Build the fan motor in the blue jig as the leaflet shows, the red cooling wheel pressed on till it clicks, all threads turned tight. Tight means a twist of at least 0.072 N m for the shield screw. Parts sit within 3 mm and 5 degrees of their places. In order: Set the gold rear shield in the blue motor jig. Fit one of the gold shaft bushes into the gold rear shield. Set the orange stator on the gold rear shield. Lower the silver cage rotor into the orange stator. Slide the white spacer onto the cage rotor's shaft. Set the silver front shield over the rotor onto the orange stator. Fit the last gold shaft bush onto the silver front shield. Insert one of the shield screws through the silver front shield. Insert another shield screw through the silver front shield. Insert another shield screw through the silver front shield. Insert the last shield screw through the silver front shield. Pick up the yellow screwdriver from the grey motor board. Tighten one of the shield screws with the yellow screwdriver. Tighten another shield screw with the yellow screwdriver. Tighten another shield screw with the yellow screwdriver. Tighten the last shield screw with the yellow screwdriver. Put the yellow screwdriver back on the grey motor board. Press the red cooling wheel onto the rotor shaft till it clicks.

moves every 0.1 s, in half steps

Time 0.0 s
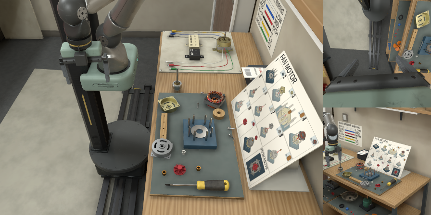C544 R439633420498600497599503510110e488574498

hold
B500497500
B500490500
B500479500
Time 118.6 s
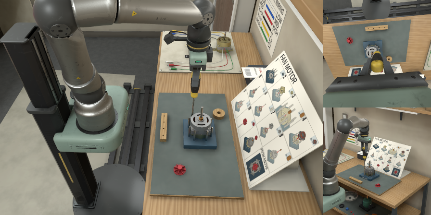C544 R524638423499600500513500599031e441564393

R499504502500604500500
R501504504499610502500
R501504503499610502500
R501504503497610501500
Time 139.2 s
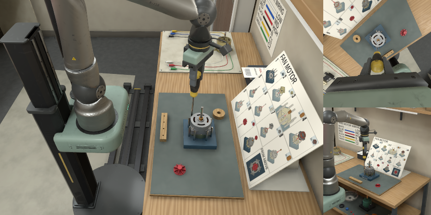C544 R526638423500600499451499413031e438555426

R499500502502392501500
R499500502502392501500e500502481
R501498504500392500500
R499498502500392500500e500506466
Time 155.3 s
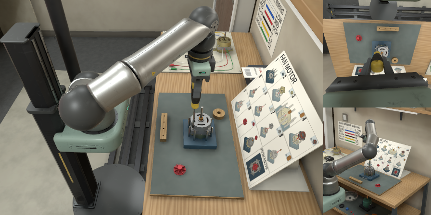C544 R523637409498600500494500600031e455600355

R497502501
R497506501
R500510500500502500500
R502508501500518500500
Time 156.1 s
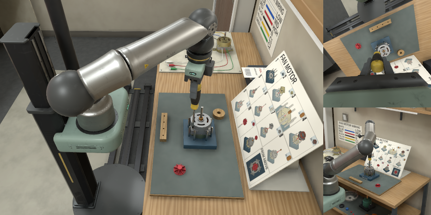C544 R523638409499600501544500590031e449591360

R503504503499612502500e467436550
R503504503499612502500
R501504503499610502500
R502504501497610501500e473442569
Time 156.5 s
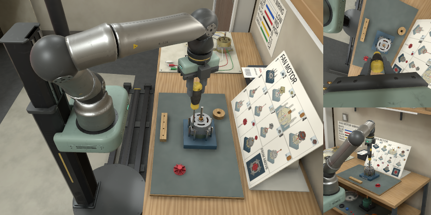C544 R524638410500600501596499527031e441577372

R502504501499610502500
R503504499499612502500
R503504499497612501500
R501504498497610501500e491452590
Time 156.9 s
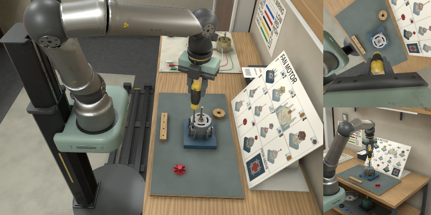C544 R525638410502600501584499446031e437565390

R501504498499610502500
R499504497499610502500
R499504497499612502500
R499504497499612502500e512478596
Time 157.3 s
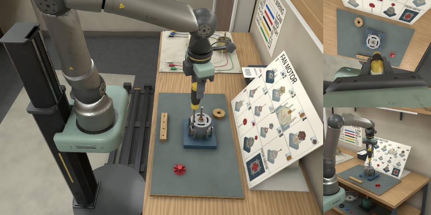C544 R525638409503600500516499401031e436557410

R499504497499610502500
R496504499499610502500
R496504499499610502500
R496504499501612503500
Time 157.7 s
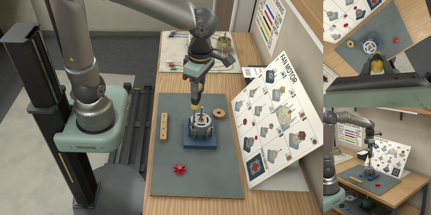C544 R525638408501600498437499422031e438555424

R496504501502612501500
R493504502500610500500
R495504502502610501500
R496504501502612501500
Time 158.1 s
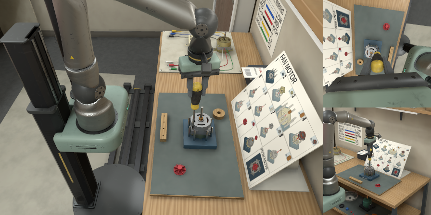C544 R524638408500600497400499495031e439555427

R497504503502612501500
R495504502501610498500
R496504505501610498500
R499504504501610498500
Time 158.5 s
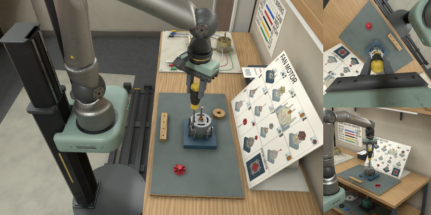C544 R523638408498600498430500571031e439555428

R501504504501608498500
R501504504501596498500
R501504503501576498500
R502504501501544498500
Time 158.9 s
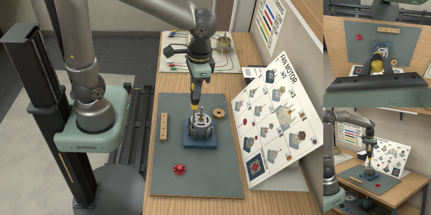C544 R523638409498600500493500600031e440555429

hold
hold
hold
R500498500500496500500
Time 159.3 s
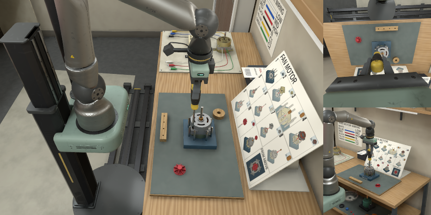C544 R523638409498600500499500600031e440555429

R500492500500488500500e492500487
R500492500501472498500e492500487
R502496501500454500500e498500495
R501500498500430500500
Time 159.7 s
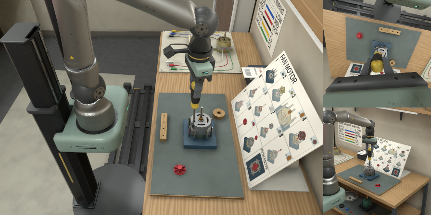C544 R523637409498600499472500596031e439555427

R501500498500406500500
R501500496500394500500
R503500497500392500500
R503498497500392500500
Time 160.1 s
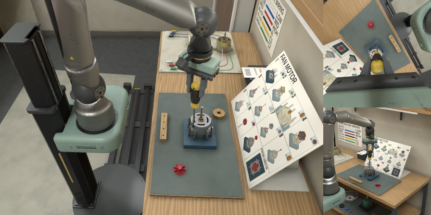C544 R524637408499600498411500546031e438555426

R503498499500392500500
R504500501499392502500e500500494
R504500501499392502500
R504500501502392501500e498502482
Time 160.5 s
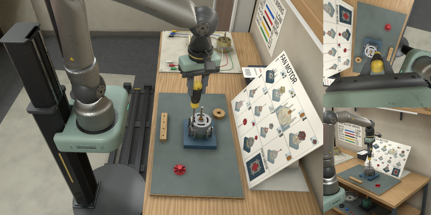C544 R524637408500600498406499465031e438555424

R502500501502392501500
R502500501500392500500e492506452
R501500503500392500500e491512431
R501500503500392500500
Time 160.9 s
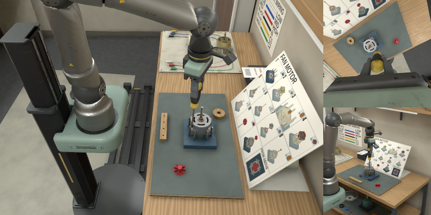C544 R525637408501600499453499412031e436557414

R501500503499394502500e496524409
R499500504499392502500
R501500503502392501500
R499498504502394501500e510544408
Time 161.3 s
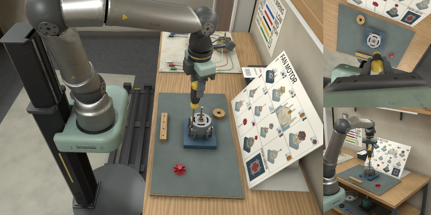C544 R525637409501600500534499406031e436563394

R499500504500392500500
R497500501500392500500
R497500501500392500500e523556423
R497500501500392500500
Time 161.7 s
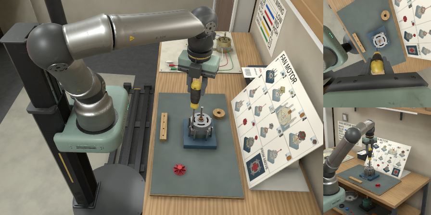C544 R524637410501600501596499472031e440575375

R497500501502392501500e532560435
R496500501499394502500
R496500499499394502500e538564448
R497500501502392501500
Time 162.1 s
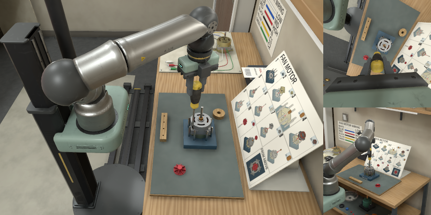C544 R524637410499600501586500552031e448588362

R499500497502392501500
R499500497500392500500e528544474
R499500497500396500500e512516491
R499500497500408500500e503504497
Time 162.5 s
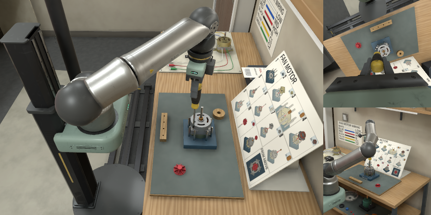C544 R523637409498600500522500598031e453598356

R498500499500426500500
R500500500500458500500
R500500500500486500500
hold
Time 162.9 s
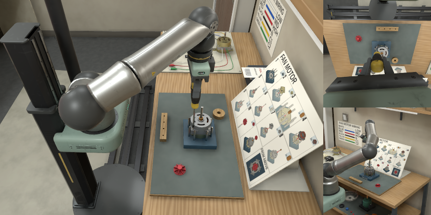C544 R523637409498600500495500600031e455600355

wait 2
R499502497
R499506497
R500510500500502500500
R502508501500518500500
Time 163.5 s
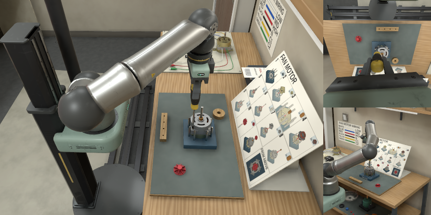C544 R523638409498600500496500600031e455600354

R499504502500542500500
R499504502498572499500
R501504503498596499500e467446533
R501504503498608499500
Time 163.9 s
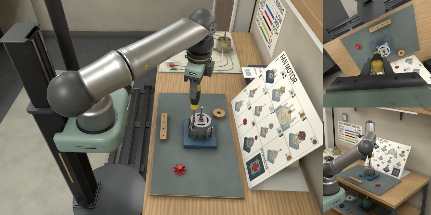C544 R523638409499600501536500593031e449592359

R504504501498610499500
R504504501497610501500e467436556
R504504501497612501500
R502504501497612501500
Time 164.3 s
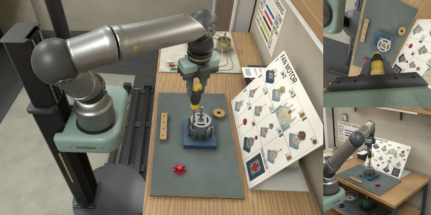C544 R524638410500600502593500536031e442578371

R503504499497610501500e476442572
R501504498497610501500
R501504498497610501500
R501506498497612503500e492450593
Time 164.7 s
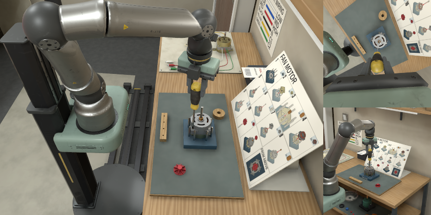C544 R525638410502600502589499455031e436566388

R501506496499612504500
R499504496499610504500
R497504497497610503500
R497504497497610503500e511476600
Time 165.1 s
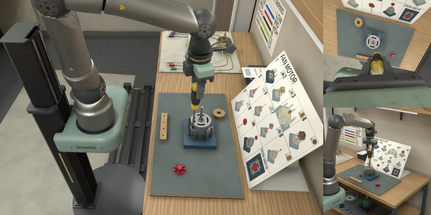C544 R525638409502600500515499401031e436558409

R497504497499610502500
R495504496499610502500
R496504501499610502500
R496506501499610502500
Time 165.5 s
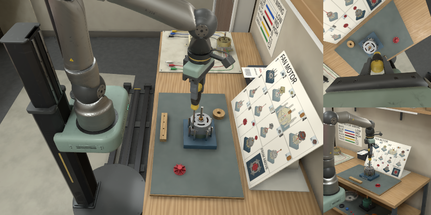C544 R525639408502600498437500423031e438555423

R496506501501610503500
R494506500502610501500
R494506500502610501500
R495506502502610501500
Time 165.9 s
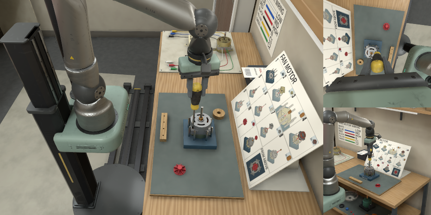C544 R524639407500600498400500496031e439555427

R497506503500610500500
R496506505500610500500
R497506503503612499500
R497506503501612498500
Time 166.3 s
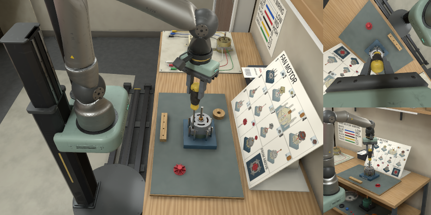C544 R523639408498600498430500572031e440555428

R499506504501608498500
R499506504501594498500
R501506503500576500500
R501506503500544500500
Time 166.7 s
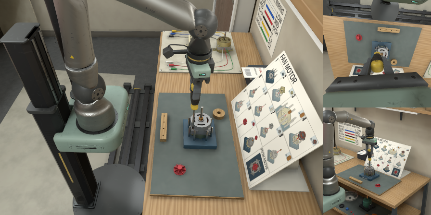C544 R523639409498600500494500600031e439555428

hold
hold
hold
R500498500500494500500
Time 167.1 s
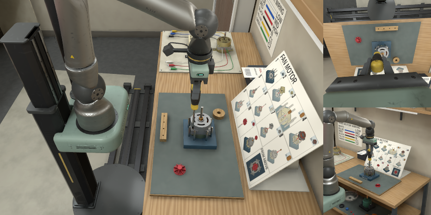C544 R523639409498600500500500600031e440555428

R500492500500486500500
R501492498500474500500
R501496498500456500500
R501500498500428500500
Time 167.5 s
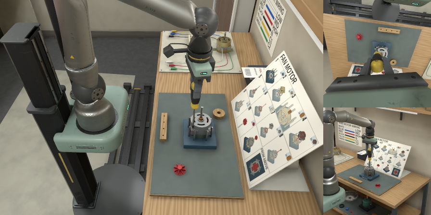C544 R523637409498600499479500598031e439555428

R501500498500404500500
R501500496500394500500
R503500497502392501500
R503500499502394501500
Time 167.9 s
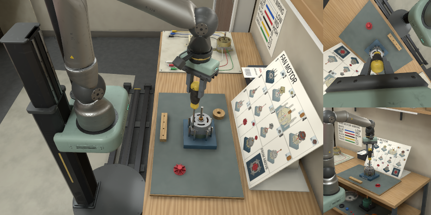C544 R523638408499600498416500555031e439555428

R504500499500394500500
R503500499500392500500
R504500501500392500500
R504500501500392500500e499500491
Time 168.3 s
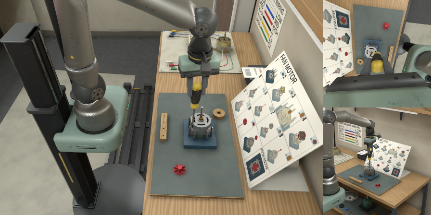C544 R524638408500600498403500476031e439555428

R502500501499392502500
R501500503499390502500
R501498503500392500500
R501498503502392501500
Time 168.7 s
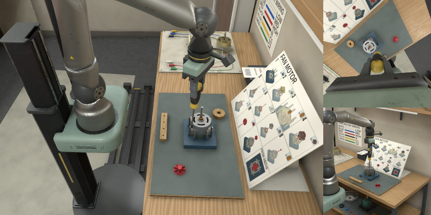C544 R525638408501600498453499412031e438555426

R501500503500392500500
R501500504500392500500e498502489
R499500504499392502500
R499500502499392502500e497502484
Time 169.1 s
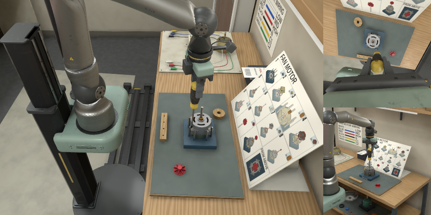C544 R525638409501600500533499406031e438555425

R499500502500392500500
R497500501502392501500
R497500503500392500500e492504457
R497500501500392500500
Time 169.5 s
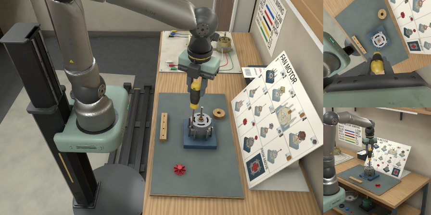C544 R524638410500600500592500461031e437556418

R496500499500392500500e493518419
R497500501500392500500
R496498499502392501500
R498500499502392501500
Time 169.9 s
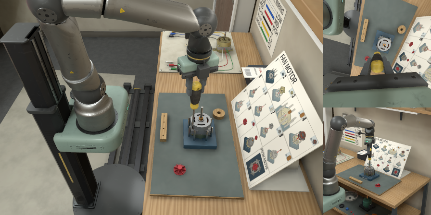C544 R523638410499600501591500542031e436561399

R499500497500392500500
R497500497500392500500
R499500497500396500500
R501500498500408500500
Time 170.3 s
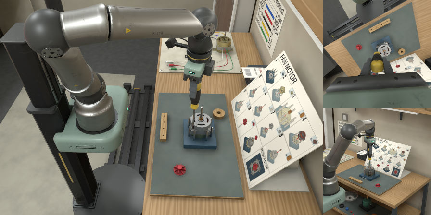C544 R523638409499600500539500592031e439571380

R500500500500426500500
R498500499501458503500
hold
R500498500500500500500
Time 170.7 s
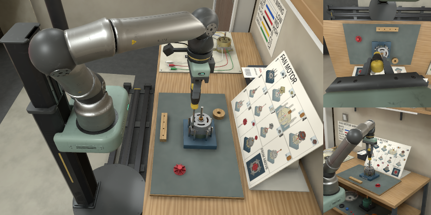C544 R523638409498600500495500600031e441576373

hold
R500500500
R500508500500500500500
R500512500500502500500
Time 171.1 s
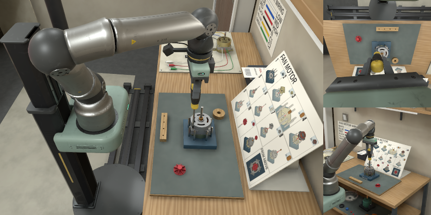C544 R523638409498600500495500600031e441576373

R502508501500518500500
R502506501500542500500
R501506503498572499500
R501506503498598499500
